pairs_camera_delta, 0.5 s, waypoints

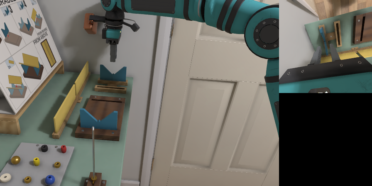R -106 -146 980, -8 87 48, -3 48 -88, 28. Camera 1283, 8 -87 -49

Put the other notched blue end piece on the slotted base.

position x=-6 y=+73 z=+44 rotation rx=+0.4 ry=-0.1 rz=+0.2
